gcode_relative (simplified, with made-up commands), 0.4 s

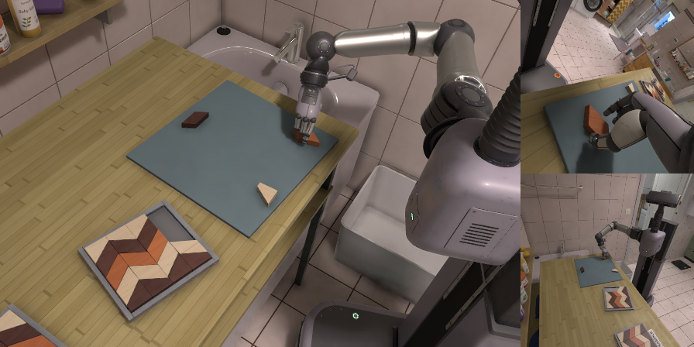R 326 -287 833, 0 0 -100, 7 100 0, 23, tips 12 14 104, 12 64 106, 5 36 62, -8 33 55. Base. Camera 350 564 1618, 6 -66 -75, -98 -18 8

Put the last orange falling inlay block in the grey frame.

G91 G1 X0.0 Y-0.2 Z-2.1 A0.0 B0.0 C0.0 S12.8
M100 (thumb) 0.2 5.5 0.1
M100 (index) 0.1 -8.2 0.1
